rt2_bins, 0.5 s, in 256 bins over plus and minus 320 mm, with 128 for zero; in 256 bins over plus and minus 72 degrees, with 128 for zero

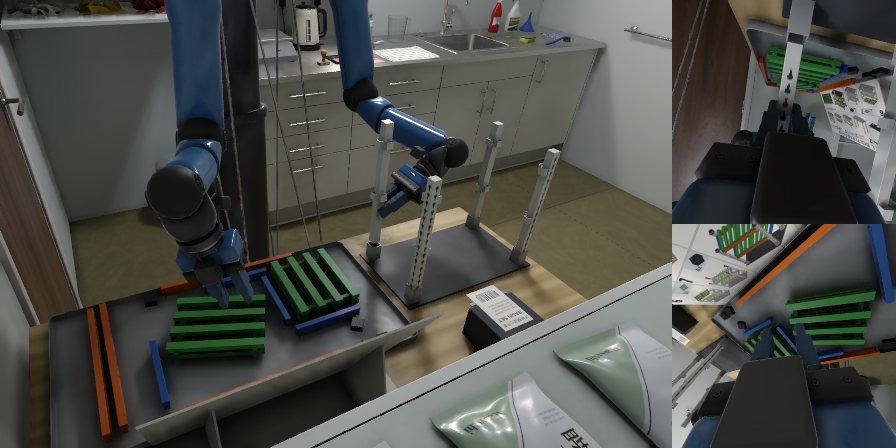R 467 -431 181, 13 28 -95, -67 -68 -29, 32. L 424 16 150, -26 -83 -50, 95 -30 0, 19. Base. Camera 977 -754 730, -56 62 -56, 72 69 5

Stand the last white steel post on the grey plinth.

0 112 80 110 96 139 161 167 128 128 128 128 128 128 254 128 128 128
